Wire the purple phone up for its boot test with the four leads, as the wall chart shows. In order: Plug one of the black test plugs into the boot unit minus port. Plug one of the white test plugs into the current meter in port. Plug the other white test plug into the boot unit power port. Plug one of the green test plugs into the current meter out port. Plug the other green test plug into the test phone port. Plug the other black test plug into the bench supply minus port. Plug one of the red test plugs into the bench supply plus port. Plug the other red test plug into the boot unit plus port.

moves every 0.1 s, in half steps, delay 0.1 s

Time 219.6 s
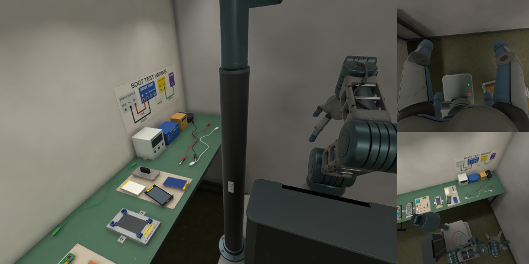C530 R622603410519593533529526408161t500407658i593500658m500593658r407500658e580564328

B516499500
B528500502
B538500505
B547500506
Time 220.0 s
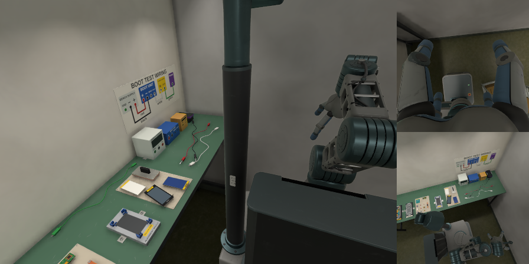C530 R626603415519593533528527408161t500407658i593500658m500593658r407500658e583564334

B555500504
B561500504
B564501504
B565501504
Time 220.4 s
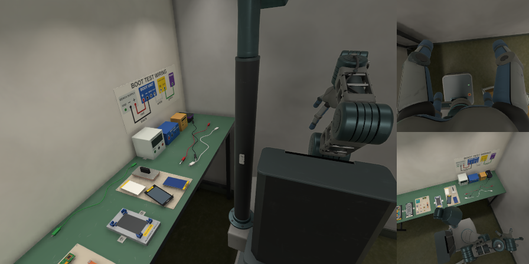C530 R636603437519593532528526408161t500407658i593500658m500593658r407500658e593564355

B565501502
B562501501
B557501501
B550501500
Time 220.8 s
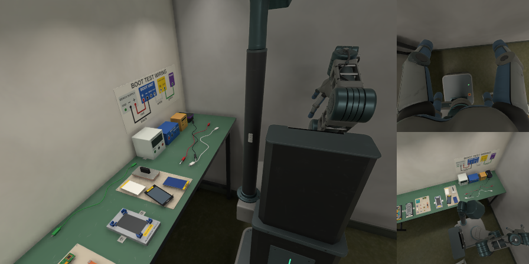C530 R647603463519593532529526408161t500407658i593500658m500593658r407500658e604564380

B541501499
B531501499
B520501499
B509501498
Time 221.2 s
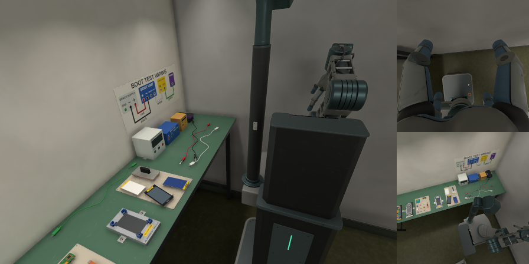C530 R655603481519593532529526408161t500407658i593500658m500593658r407500658e613564399

B501501501
B499501507
B501501515
B502501524
